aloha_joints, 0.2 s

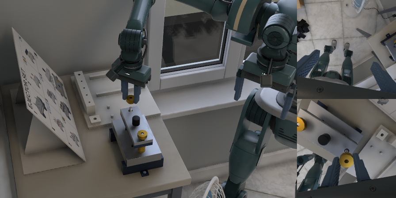R joints 51 94 -57 116 -90 83 -163, 335 -442 180, 0 1 -100, 10 -100 -1, 28. L joints 117 9 -88 88 -63 97 -98, 385 -35 389, 0 0 -100, 0 -100 0, 110. Torso joints 485. Base. Camera 1318 185 1171, -66 -38 -65, -53 85 4
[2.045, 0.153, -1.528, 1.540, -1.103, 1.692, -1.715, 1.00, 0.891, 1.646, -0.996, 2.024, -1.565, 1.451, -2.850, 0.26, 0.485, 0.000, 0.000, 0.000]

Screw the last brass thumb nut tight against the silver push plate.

[2.045, 0.153, -1.528, 1.541, -1.103, 1.692, -1.714, 1.00, 0.891, 1.643, -0.995, 2.024, -1.567, 1.457, -2.847, 0.01, 0.485, 0.000, 0.000, 0.000]
